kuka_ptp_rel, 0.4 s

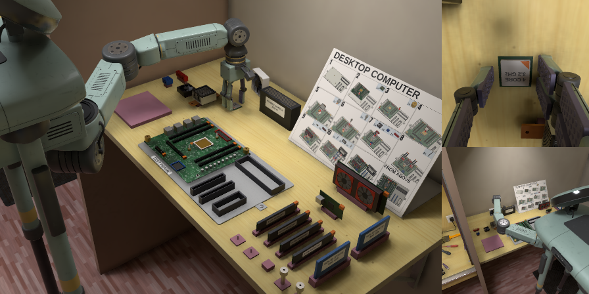R joints -50 98 89 69 83 94 70, 830 167 872, 0 0 -100, -100 -2 0, 48. Torso joints 619. Base. Camera -71 -976 1761, 48 65 -60, 80 -59 0

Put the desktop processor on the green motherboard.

GRIP(20.6)
